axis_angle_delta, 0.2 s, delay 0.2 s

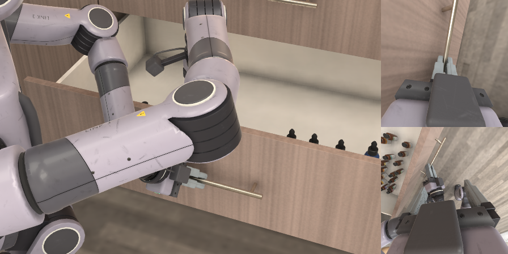R 454 -24 307, 0 0 -100, 0 -100 0, 94. L 463 52 92, 73 16 -67, -52 -52 -68, 11. Camera 111 -859 1007, 27 73 -62, 93 -37 -3

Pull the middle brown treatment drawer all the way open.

right position: 0.0 0.0 0.0
left position: -4.5 -4.0 -0.2; rotation: -0.30 0.80 -0.52 0.9; gripper: 0.0
